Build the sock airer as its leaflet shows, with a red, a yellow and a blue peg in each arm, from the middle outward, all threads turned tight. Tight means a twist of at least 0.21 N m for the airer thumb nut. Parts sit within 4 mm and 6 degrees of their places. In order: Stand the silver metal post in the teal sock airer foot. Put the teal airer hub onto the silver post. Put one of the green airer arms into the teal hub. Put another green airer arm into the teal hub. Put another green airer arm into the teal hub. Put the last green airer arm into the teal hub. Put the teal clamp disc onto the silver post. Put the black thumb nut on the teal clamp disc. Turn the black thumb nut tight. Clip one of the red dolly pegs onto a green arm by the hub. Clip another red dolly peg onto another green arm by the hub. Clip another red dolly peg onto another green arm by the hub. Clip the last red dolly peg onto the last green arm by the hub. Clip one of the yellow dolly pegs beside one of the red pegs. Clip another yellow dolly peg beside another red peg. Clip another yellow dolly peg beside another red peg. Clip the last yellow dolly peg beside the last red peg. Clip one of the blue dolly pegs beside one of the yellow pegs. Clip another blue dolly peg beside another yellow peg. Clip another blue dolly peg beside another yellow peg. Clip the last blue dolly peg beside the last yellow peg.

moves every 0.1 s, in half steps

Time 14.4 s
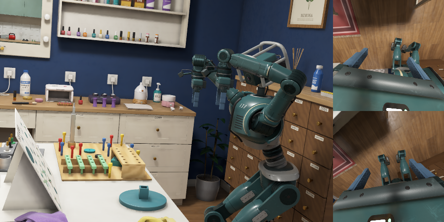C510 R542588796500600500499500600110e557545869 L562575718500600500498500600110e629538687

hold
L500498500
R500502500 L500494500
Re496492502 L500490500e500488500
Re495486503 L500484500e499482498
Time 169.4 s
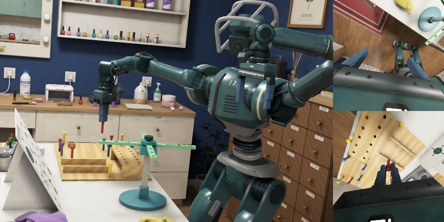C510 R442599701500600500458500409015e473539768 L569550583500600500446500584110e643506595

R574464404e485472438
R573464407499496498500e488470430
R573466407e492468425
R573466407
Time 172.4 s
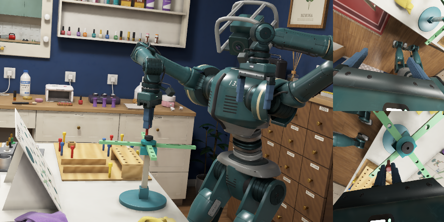C510 R490588639500600500463500407015e476526713 L569551583500600500446500584110e643506595

R500510500
R500510500
R500510500
R500512500
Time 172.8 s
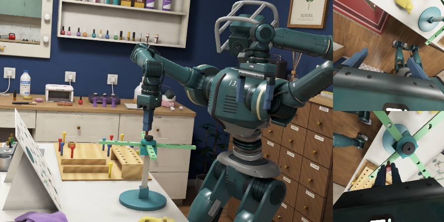C510 R490591639500600500463500407015e476527713 L569550583500600500446500584110e643506595

R500512500
R500510500
R500510500
R500510500
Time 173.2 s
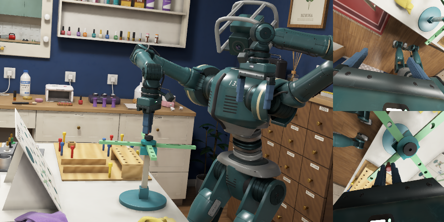C510 R490593639500600500463500407015e476528713 L569550583500600500446500584110e643506595

R500510500
R500510500
R500510500
R500510500
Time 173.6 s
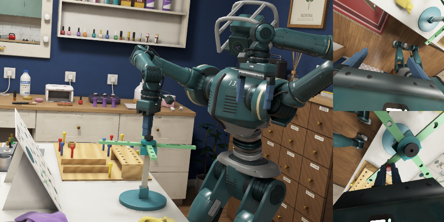C510 R490595639500600500463500407015e475529712 L569550583500600500446500584110e643506595

R500510500
R500510500
hold
hold
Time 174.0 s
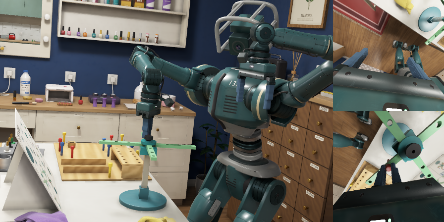C510 R490597639500600500463500407015e475530712 L569550583500600500446500584110e643506595

hold
R500500500500500500513
hold
hold
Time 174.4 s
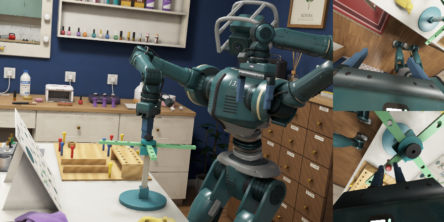C510 R490597639500600500463500407028e475530712 L569550583500600500446500584110e643506595

hold
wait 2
R500484500
R498470501500500500503
R493464508
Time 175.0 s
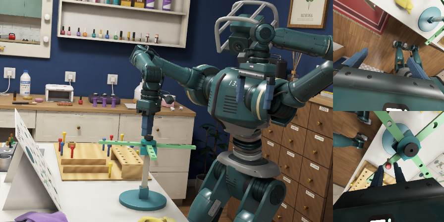C510 R489594639500600500463500407030e476529713 L569550583500600500446500584110e643506595

R483468518500498500500
R463480538
R442494558500496500500
R427508572500496500500
